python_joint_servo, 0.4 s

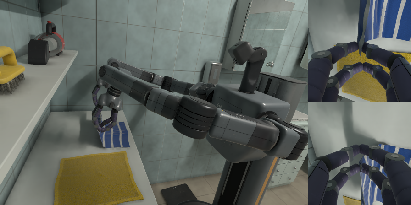R joints 54 77 -35 83 -101 88 1, 661 -530 1004, 35 0 -94, -94 0 -35, 0, tips 22 -6 176, 22 6 177, -22 8 178, -22 -8 177. L joints 103 -3 -92 60 -96 85 -117, 660 -213 1004, 34 0 -94, -94 1 -34, 0, tips 22 7 177, 22 -11 177, -22 1 173, -22 14 173. Torso joints 554. Camera 690 588 1445, -32 -88 -35, -95 30 11
right.servo_j([0.942, 1.342, -0.619, 1.450, -1.756, 1.528, 0.013])
right.gripper.move(0.000)
right.move_thumb(0.022, -0.006, 0.176)
right.move_index(0.022, 0.006, 0.177)
right.move_middle(-0.022, 0.008, 0.178)
right.move_ring(-0.022, -0.008, 0.177)
left.servo_j([1.791, -0.060, -1.609, 1.048, -1.669, 1.480, -2.034])
left.gripper.move(0.000)
left.move_thumb(0.022, 0.007, 0.177)
left.move_index(0.022, -0.011, 0.177)
left.move_middle(-0.022, 0.001, 0.173)
left.move_ring(-0.022, 0.014, 0.173)
torso.move(0.554)

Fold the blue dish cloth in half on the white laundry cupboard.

right.move_thumb(0.022, 0.020, 0.161)
right.move_index(0.022, -0.033, 0.152)
right.move_middle(-0.022, -0.033, 0.153)
right.move_ring(-0.022, 0.032, 0.153)
left.move_thumb(0.022, -0.021, 0.161)
left.move_index(0.022, 0.030, 0.153)
left.move_middle(-0.022, 0.027, 0.155)
left.move_ring(-0.022, -0.015, 0.159)
